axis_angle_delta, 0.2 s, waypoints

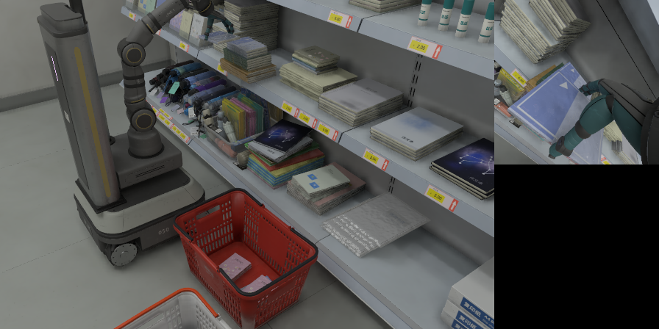R 415 -36 793, 1 -6 -100, 100 -1 1, 81, tips 13 -18 99, 18 94 101, 4 94 103. Base. Camera -524 -1552 1378, 48 68 -56, 82 -58 0

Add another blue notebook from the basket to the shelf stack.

position: 0.0 0.0 0.0; rotation: 0.00 -1.00 0.05 0.1; thumb: 0.0 2.3 0.6; index: -0.1 -1.6 0.4; middle: 0.0 -0.9 0.1
